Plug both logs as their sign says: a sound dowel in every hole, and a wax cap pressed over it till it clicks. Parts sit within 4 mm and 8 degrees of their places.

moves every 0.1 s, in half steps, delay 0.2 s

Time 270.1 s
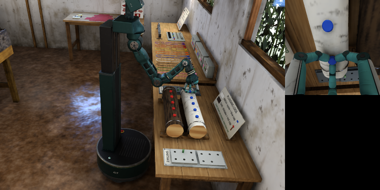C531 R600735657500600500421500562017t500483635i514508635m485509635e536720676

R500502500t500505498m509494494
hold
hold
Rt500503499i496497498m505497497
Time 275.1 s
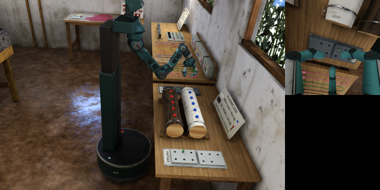C531 R601720703500600500403500526046t500469636i527516636m473516636e544713697

hold
hold
hold
hold
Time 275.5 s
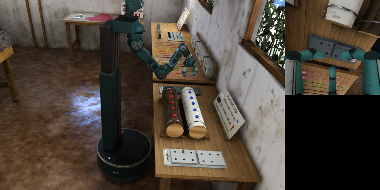C531 R601720703500600500403500526046t500469636i527516636m473516636e544713697

hold
hold
hold
hold
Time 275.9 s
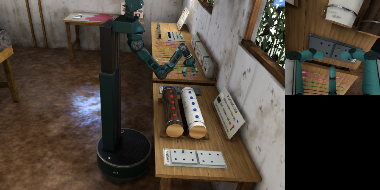C531 R601720703500600500403500526046t500469636i527516636m473516636e544713697

done
